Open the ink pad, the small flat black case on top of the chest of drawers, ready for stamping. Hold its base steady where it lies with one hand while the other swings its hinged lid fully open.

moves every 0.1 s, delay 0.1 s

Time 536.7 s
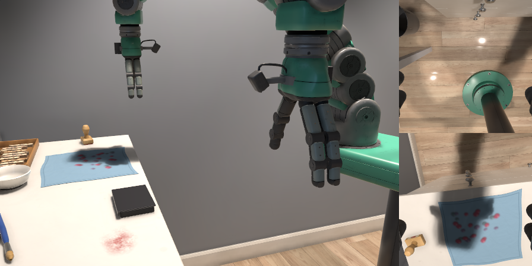C516 R451541503500600500525500403126t500425646i512574647m488574647e513458504 L538546372500600500475500597126t500575645i512426647m488426647e594455393

hold
R500500499499500500500 L499501502500500501500
R501500496497501500500 L497502504500501504500
R502500491493501499500 L493503508500502507500
R504500487490501499500 L490504512500503510500
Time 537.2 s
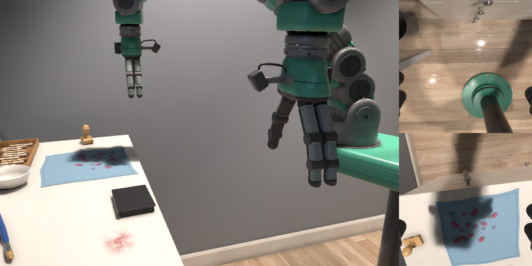C516 R452541501500600497524497403126t500425646i512574647m488574647e513458505 L537547374496600500476499597126t500575645i512426647m488426647e594455393

R504501483487502499500 L487505517500504514500
R505500480485503498500 L485507520500504516500
R505501479483503498500 L482507522499504518500
R506501478483503498500 L482510523499505519500
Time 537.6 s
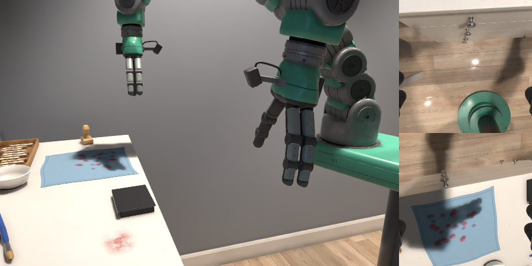C516 R454541494502598478521478405126t500425646i512574647m488574647e514459510 L530549381478597500482496598126t500575645i512426647m488426647e600453397

R506501478483503498500 L481509523499505519500
R505500477483502498500 L480509523498504519500
R505500477482502499500 L479512524498503519500
R506501477482503499500 L478513525498503520500
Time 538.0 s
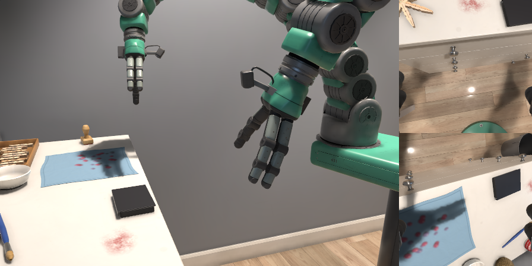C516 R456541484504589455517455412126t500425646i512574647m488574647e514462517 L521553390453588499489495599126t500575645i512426647m488426647e604454400

R506501478483503498500 L477514525497502520500
R507501478483502498500 L476514526497500519500
R507501477483502498500 L475515527496498519500
R506501478482503498500 L474516528496497519500
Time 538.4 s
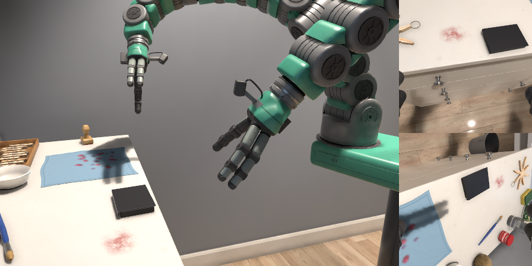C516 R459541474505576435512435425126t500425646i512574647m488574647e515467524 L510558400432573497492497600126t500575645i512426647m488426647e603461404

R505501478482503498500 L474518528495496519500
R505501478483503498500 L472518528494495519500e473536547
R507501477483503498500 L471519530493493518500
R507501477483503498500 L469521531493492517500
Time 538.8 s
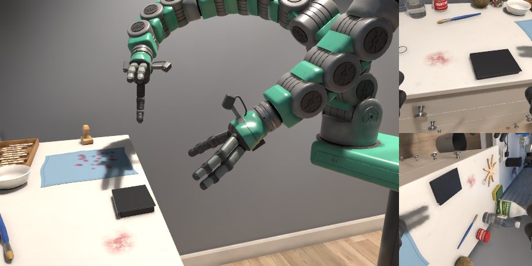C516 R462541464504557418506418443126t500425646i512574647m488574647e516475530 L499564411416553487486502599126t500575645i512426647m488426647e594473418

R506501477483503499500 L467521532493490516500
R505502477483503499500 L466524532493489514500
R506502479484502498500 L468521531494489511500
R505502482486501498500e497520503 L472519527496489507500
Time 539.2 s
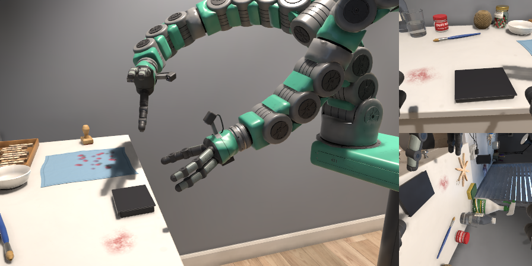C516 R464542454501536407502407464126t500425646i512574647m488574647e518486534 L484573423411534471472508596126t500575645i512426647m488426647e581493444

R503501487490501499500e496511502 L480516520499491503500
R502501492493501500500e497506502 L486511514500494501500
R502500495 L491506508500497501500
hold
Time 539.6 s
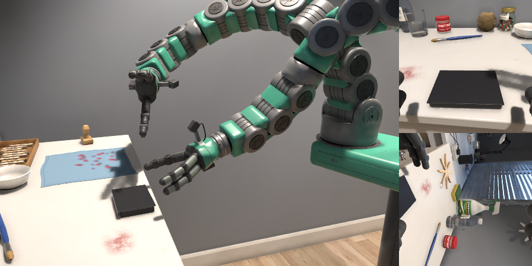C516 R466541449500523403501403477126t500425646i512574647m488574647e517492535 L476578430413529460460509591126t500575645i512426647m488426647e573506457

R499500500500500499500 L500501501500500500500
hold
R500501500 L500500500
R502503495 L497502499
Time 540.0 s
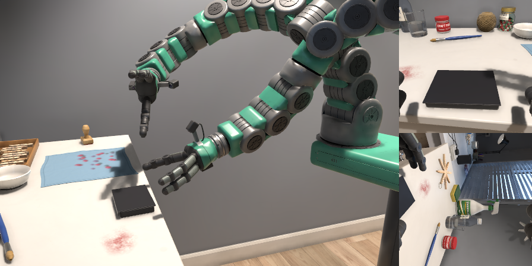C516 R466541449500523403500403477126t500425646i512574647m488574647e516492535 L476579430413529460460509591126t500575645i512426647m488426647e573506457

R505506486 L494505497
R507509479 L492508495
R508511476 L491510494
R509511474 L491511494
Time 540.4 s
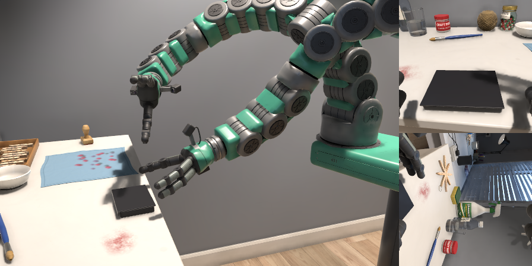C516 R468544443500523403500403477126t500425646i512574647m488574647e516494533 L474581429413529460460509591126t500575645i512426647m488426647e571508456

R510511472e496502485 L492511495
R510511473e495500484 L493511497500499500500
R509511475e496503485 L494511497
R508510477e497505486 L495510498
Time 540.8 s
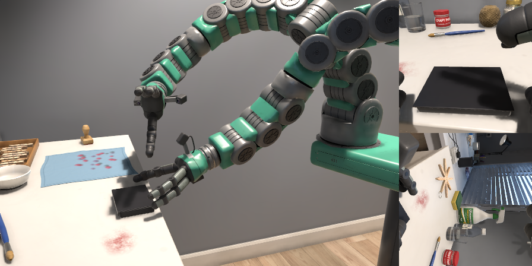C516 R472549432500522403500403478126t500425646i512574647m488574647e515495527 L470585427414529459459509591126t500575645i512426647m488426647e568513454

R507509479500499500500 L497509498
R505506486 L498507499
hold
hold
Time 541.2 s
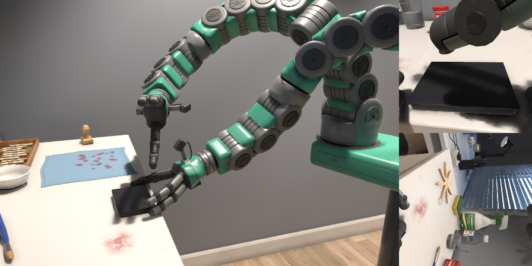C516 R475552424501522403500403478126t500425646i512574647m488574647e514497522 L469589426414529459459509591126t500575645i512426647m488426647e566517454

hold
Lt500499500m500502500
Lt500500501m500504500
Lt500501500m500519505
Lt500503498m500520505
Lt500494502m500519504
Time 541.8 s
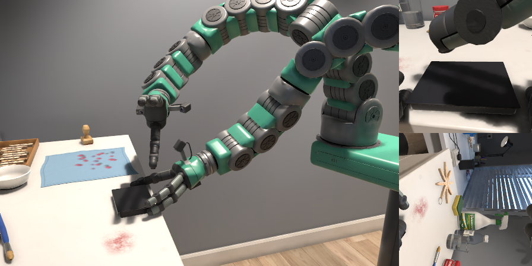C516 R475552424501522403500403478126t500425646i512574647m488574647e514497522 L469589426414529459459509591126t500575646i512426647m488436649e566516454

Lt500492503m500514501
Lt500493503m500513501
Lm500515501
Lm500518501
Lt500495502m500517501
hold
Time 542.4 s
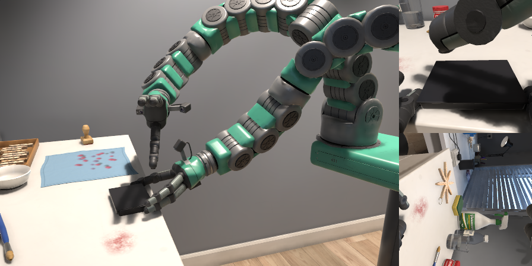C516 R475552424501522403500403478126t500425646i512574647m488574647e514497522 L469589426414529459459509591120t500574646i512426647m488447651e566516454

Lm500515500
hold
Lt500496502m500511500
Lt500498501m500504501
Lt500499500m500499500
L499500501t500499500m500499501
R500500501
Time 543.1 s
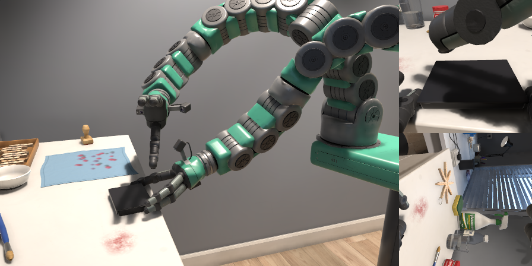C516 R475552424501522403500403478126t500425646i512574647m488574647e514497522 L469589426414529459459509591122t500575646i512426647m488446651e566517454

R499500502500499500500 L499500502500499500500
R498500503 L498500502500498501500
R498500502500499500500 L497500503501498501500m500502500
R498500502500498500500 L497500503
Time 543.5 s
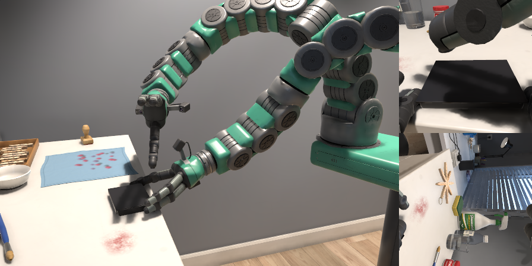C516 R474552425502522403500403478126t500425646i512574647m488574647e514497522 L469589427414529458458509590122t500574646i512426647m488444651e566517455

R497500503 L498499503500499500500m500503500
R497500503500499500500 L498499502500498500500m500504500
R498499502500499500500 L498499502
R499499502 L498500502
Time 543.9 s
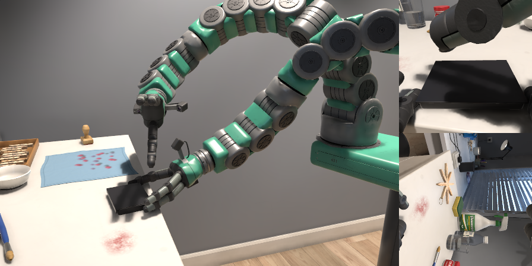C516 R473552426504522403501403478126t500425646i512574647m488574647e512497522 L468589428415529456456508590122t500574646i512426647m488445651e565518456

R499500501 Lm500503501
Lt500499501
Lm500504501
hold
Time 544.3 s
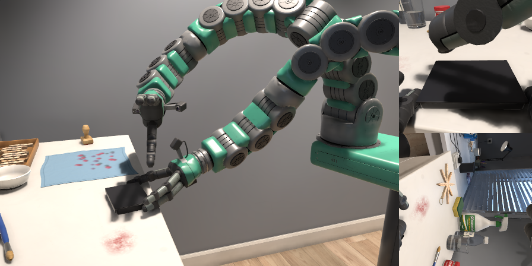C516 R473552426505523403501403477126t500425646i512574647m488574647e512497521 L467589428415529455456508589122t500575646i512426647m488445651e565518457

Lt500507497m500494500
Lt500516491m500492499
Lt500520487m500488498
Lt500509495m500485496
Lt500499501m500489497
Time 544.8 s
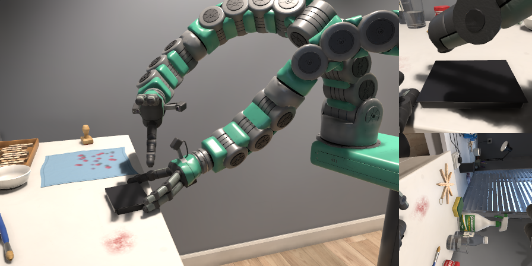C516 R473552426505522403501403478126t500425646i512574647m488574647e512497521 L467589428415529455456508589126t500588639i512426647m488438651e565518457

Lt500494504m500488496
Lm500487494
Lt500497501
Lm500493496
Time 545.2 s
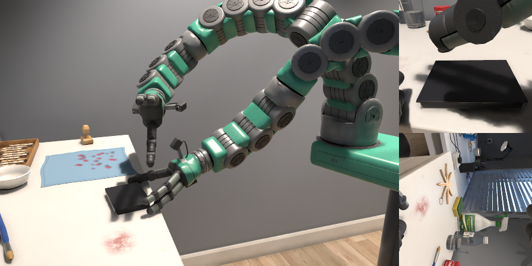C516 R473552426505522403501403478126t500425646i512574647m488574647e512497521 L467589428415529455456508589126t500586640i512426647m488423646e565518457

hold
hold
L499499501500499500500t500490505m500510504
L498498502m500510504
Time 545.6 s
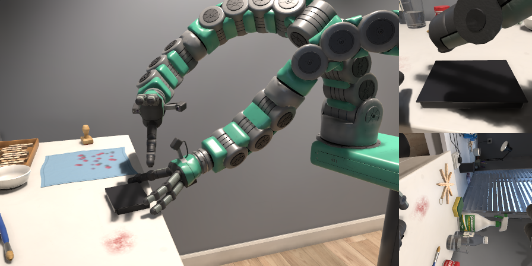C516 R473552426505522403501403478126t500425646i512574647m488574647e512497521 L467589428415529455456508589126t500585640i512426647m488416642e565518457

L498498502501498500500
L498499502
L497500502500498500500
L497501502500498500500
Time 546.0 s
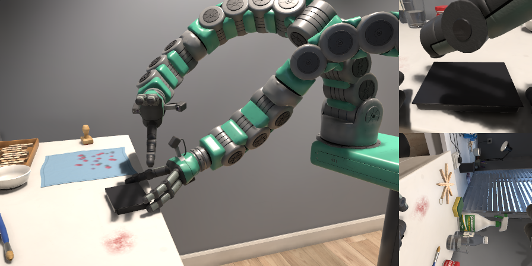C516 R473552426505522403501403478126t500425646i512574647m488574647e512497521 L466588429416530454454507588126t500575645i512426647m488426646e565518458

L498501502
L498500502500499501500
hold
hold
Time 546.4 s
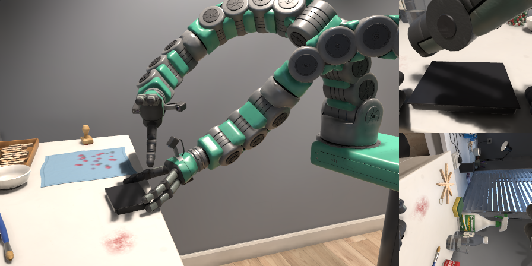C516 R473552426505522403501403478126t500425646i512574647m488574647e512497521 L465588430417529452452507587126t500575645i512426647m488426646e564519459

hold
Lt500499499m500503500
Lt500497500m500509502
Lt500487504m500520505
Lt500485505m500520505
Lt500486504m500518503
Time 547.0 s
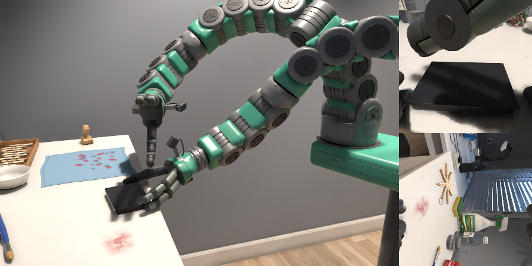C516 R473552426505522403501403478126t500425646i512574647m488574647e512497521 L465588430417529452452507587124t500571646i512426647m488434648e564520459

Lt500490502m500514501
Lt500489502m500518502
Lt500486502
Lt500483503
Lt500480503
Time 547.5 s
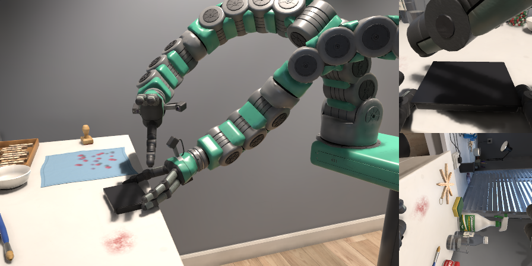C516 R473552426505522403501403478126t500425646i512574647m488574647e512497521 L465588430417529452452507587112t500562649i512426647m488440650e564520459

Lt500477503
Lt500476503
hold
R501500499 L501500499500501500500
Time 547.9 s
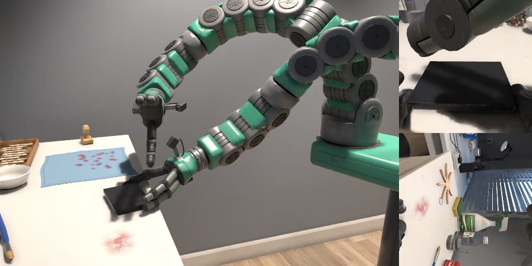C516 R473552426505522403501403478126t500425646i512574647m488574647e512497521 L465588430417529452452507587109t500558650i512426647m488436649e564520459

L503500497500502500500
R502500497500501500500 L506500495500504500500
R503500496500502500500 L507500493500505500500
R504500496500502500500 L508500493500505500500
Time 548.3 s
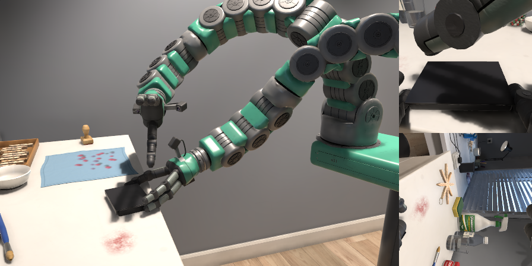C516 R473552426504522403501403478126t500425646i512574647m488574647e512497521 L466588429416529454454507589108t500556651i512426647m488434648e565519458

R503500497500502500500 L507500494500505499500
R502501497500502500500 L505500495500504499500
R502500498 L504501496500503500500
hold
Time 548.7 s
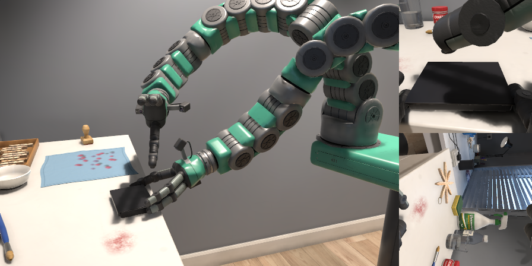C516 R474552424501522403500403478126t500425646i512574647m488574647e514497522 L469588426413529460460507592108t500556651i512426647m488434648e567516453

hold
R500500500
hold
R501502499
R503513495500499500500
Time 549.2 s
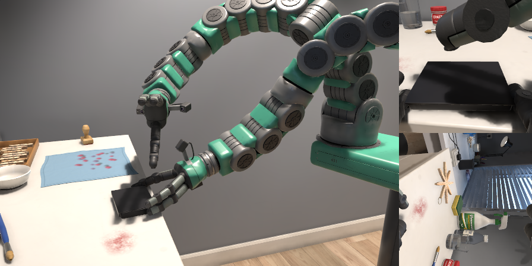C516 R475552424501522403500403478126t500425646i512574647m488574647e514497522 L470588426412529461462507592108t500556651i512426647m488434648e567516453

R505525491
R505532491500499500500e491520490
R504532494e489517491
R501529497e490515493
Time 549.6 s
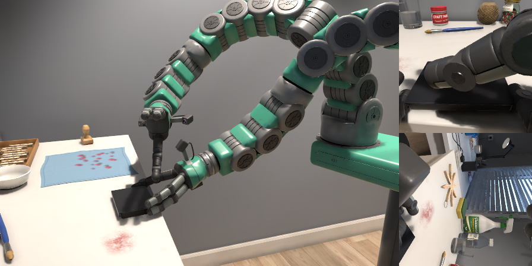C516 R477560421502522402500402478126t500425646i512574647m488574647e512503520 L470588426412529461462507592108t500556651i512426647m488434648e567516453

R500525499
R499518500
R498511500
R495505498
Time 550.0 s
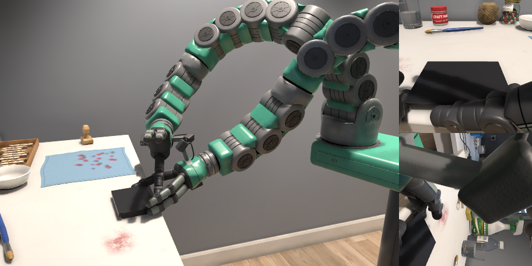C516 R477571421502522402500402478126t500425646i512574647m488574647e509510517 L470588426412529461462507592108t500556651i512426647m488434648e567516453

R494502497
R494500497
R494500498t500498499
R495498498t500498499
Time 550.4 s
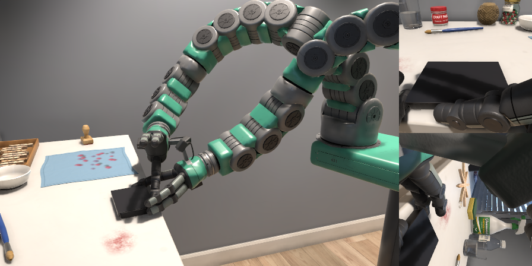C516 R475572420503522403500403478126t500426646i512574647m488574647e508511515 L470588426412529461462507592108t500556651i512426647m488434648e567516453

R496496499t500498499
R497494499
R497493499
R498492500
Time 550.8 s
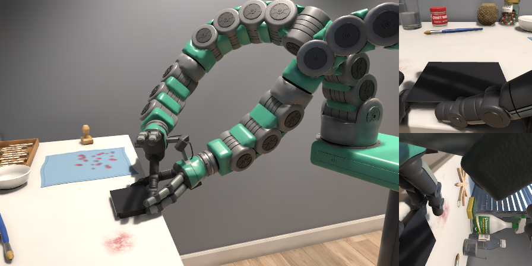C516 R474571419503522403499403478126t500422644i512574647m488574647e507510515 L469588426412529462462507592108t500556651i512426647m488434648e567516452

R499492501t500504502
R499491501t500506503
R499491500t500506503
R499492499t500505503 L502501500
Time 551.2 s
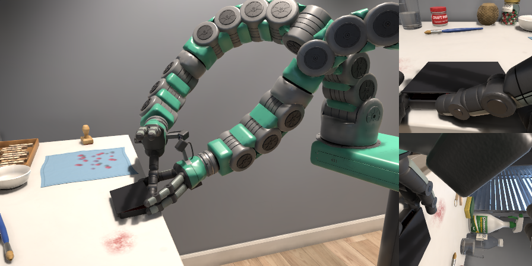C516 R474568420502522403499403478126t500422644i512574647m488574647e508508515 L469588426412529462462507592108t500556651i512426647m488434648e567516453

R498493499t500506503
R499495499t500501500
Rt500499499
hold
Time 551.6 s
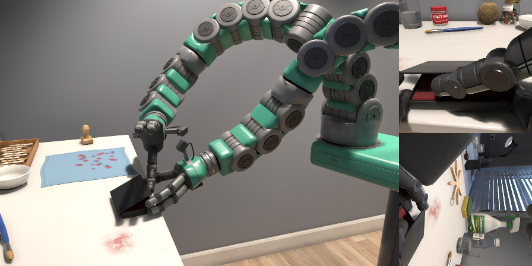C516 R473565419502522403500403478126t500427647i512574647m488574647e508506515 L470588426412529461462507592108t500556651i512426647m488434648e567516453

hold
R496495498
R490490496501501500500
R485486494501502500500
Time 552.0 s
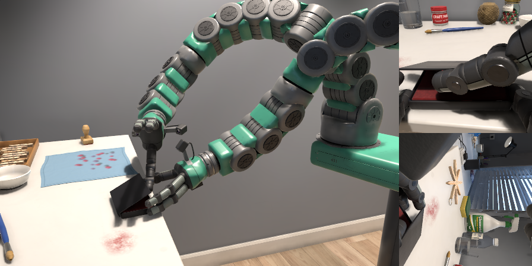C516 R472563419502522403500403478126t500425646i512574647m488574647e508505515 L470588426412529461462507592108t500556651i512426647m488434648e567516453

R481485493501502500500
R477487491501502500500
R474490490501503500500
R473496488501503500500
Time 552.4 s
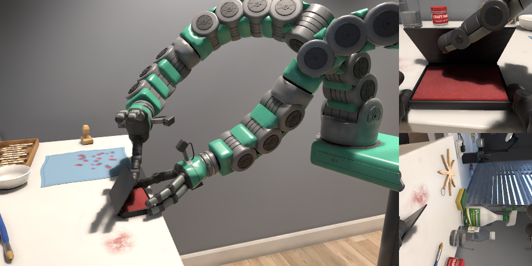C516 R464558415500524403499403476126t500425646i512574647m488574647e506501510 L470588426412529461462507592108t500556651i512426647m488434648e567516453

R471500489501503501500
R473507489501503500500
R475512490501503500500
R479517491501503500500
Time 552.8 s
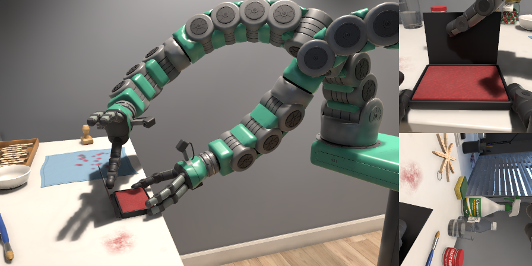C516 R452559411497526404499403474126t500425646i512574647m488574647e502503500 L470588426412529461462507592108t500556651i512426647m488434648e567516453

R482518493501503501500
R486519495501504500500
R491518496
R495515497
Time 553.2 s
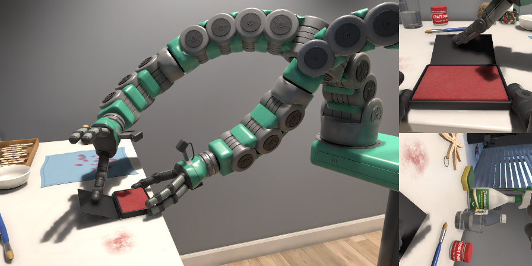C516 R445566408493528404498404473126t500425646i512574647m488574647e499510494 L470588426412529461462507592108t500556651i512426647m488434648e567516453

R497513499
R500500500500500500500
hold
hold
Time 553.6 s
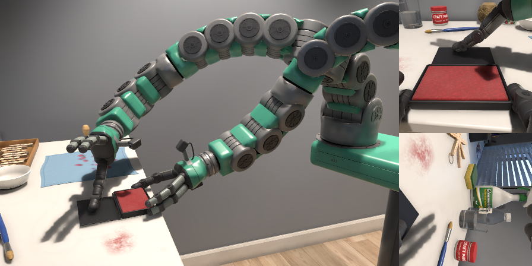C516 R445569407493527404498404473126t500425646i512574647m488574647e498514492 L470588426412529461462507592108t500555651i512426647m488434648e567516453

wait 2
R500501500501500500500
R500503500505500500500
R499505500508501500500
R499506500509501499500
